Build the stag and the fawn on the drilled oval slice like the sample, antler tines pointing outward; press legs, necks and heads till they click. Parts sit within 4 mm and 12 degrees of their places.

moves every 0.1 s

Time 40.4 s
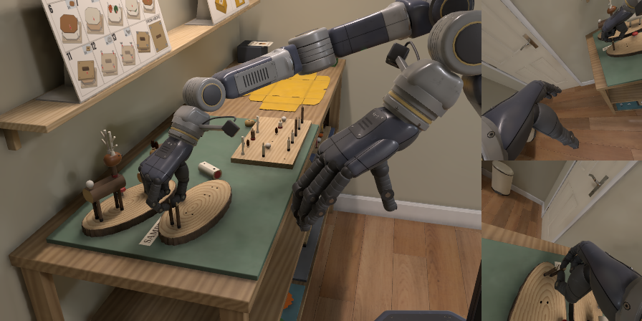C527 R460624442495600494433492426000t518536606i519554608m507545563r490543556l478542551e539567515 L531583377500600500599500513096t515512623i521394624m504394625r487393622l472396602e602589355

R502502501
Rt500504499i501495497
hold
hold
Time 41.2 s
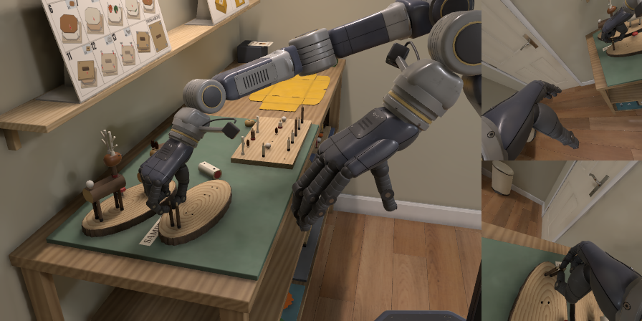C527 R460625442495600494433492426000t518535606i519555608m507545563r490543556l478542551e539568515 L531583377500600500599500513096t515512623i521394624m504394625r487393622l472396602e602589355

Rt500496499i500504499
Rt500497500
Rt499500500i499504500m500499505r500498504l500498504
Rm500499506r500499504l500499503
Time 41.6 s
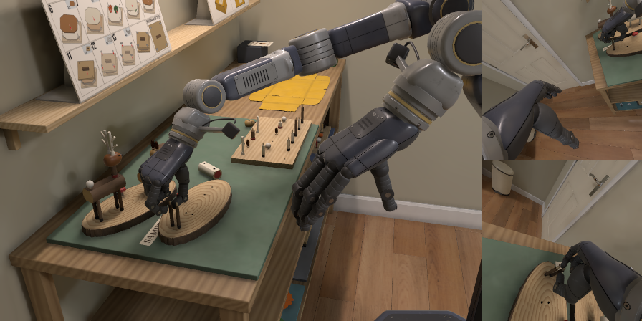C527 R460625442495600494433492426005t518532606i519559607m507545564r490542556l478541551e539568515 L531583377500600500599500513096t515512623i521394624m504394625r487393622l472396602e602589355

Rm500500506r500498507l501498506
Rm500500506
R502496501m500500502r500500504l500500503
R502489501m499500502r500500502l500500502
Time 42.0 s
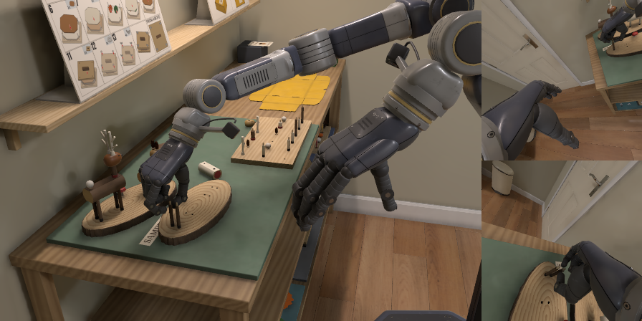C527 R460625442495600494433492426004t517533606i518561608m507544571r490540563l479539557e539567515 L531583377500600500599500513096t515512623i521394624m504394625r487393622l472396602e602589355

R503482504m499500502r500500502l500500502
R505478508
R510479515m500500502r500500502e497491526
R516485523
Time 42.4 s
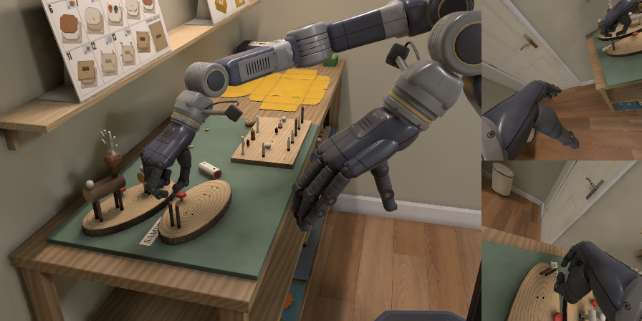C527 R462616445494600494433492426004t517533606i518561608m506544573r490540565l478539559e537564523 L531583377500600500599500513096t515512623i521394624m504394625r487393622l472396602e602589355

R521492532500501500500m500500501
R526497539500502499500
R529499543500502499500e514506551
R529499544500502500500e517504549
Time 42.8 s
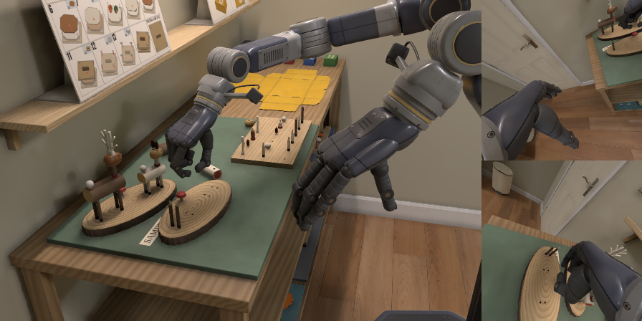C527 R471614459494600494431492428004t517533606i518561608m506544574r490541566l478539559e542566545 L531583377500600500599500513096t515512623i521394624m504394625r487393622l472396602e602589355

R529499544500502500500e521505546
R530500544e525506544
R529500544500501499500e528506541
R529500544500502499500e531506538
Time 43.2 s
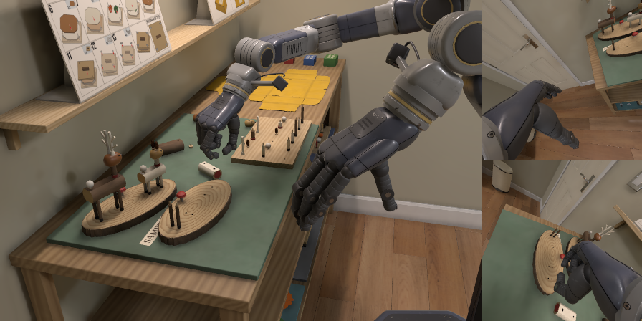C527 R484614478494600494430491430004t517533606i518561608m506544574r490541566l478539559e554568565 L531583377500600500599500513096t515512623i521394624m504394625r487393622l472396602e602589355

R529499544500502499500e533504535
R529500544500502499500e536504533
R528500543500502499500e539504530
R528500543500502500500e542503527
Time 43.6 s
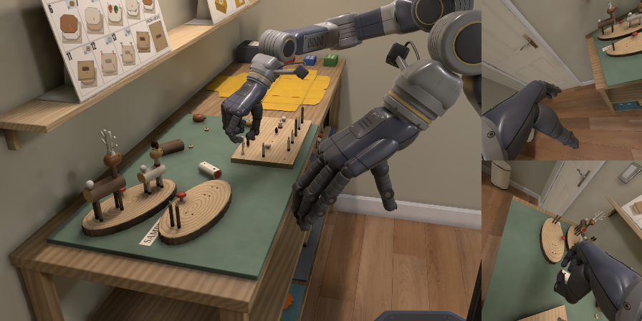C527 R499614499494600494427492432004t517533606i518561608m506544574r490541566l478539559e571571580 L531583377500600500599500513096t515512623i521394624m504394625r487393622l472396602e602589355

R529500544500502500500
R529500544500502499500
R529499544501502499500
R528499543501502499500e549497515
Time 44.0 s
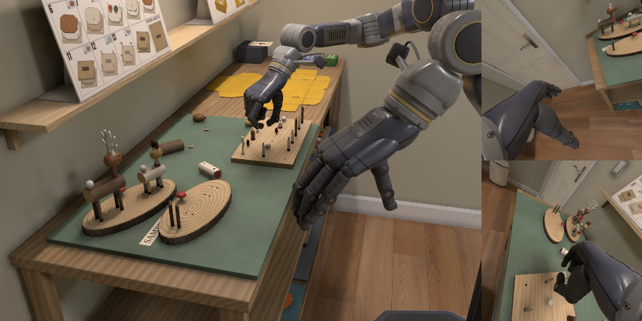C527 R512614519494600495424492435004t517533606i518561608m506544574r490541566l478539559e593572589 L531583377500600500599500513096t515512623i521394624m504394625r487393622l472396602e602589355

R528500543500502499500e550496511
R529500544500502500500e551498505
R528500542e549499501
R527501540500501499500
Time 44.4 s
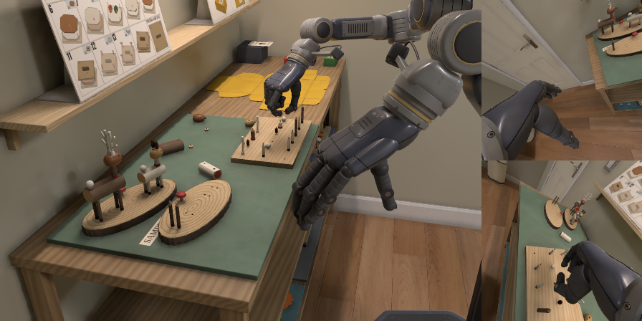C527 R525614537493600495423491437004t517533606i518561608m506544574r490541566l478539559e616571592 L531582377500600500599500513096t515512623i521394624m504394625r487393622l472396602e602589355

R522505534500501499500
R516512525500501500500
R510518515
R504522506
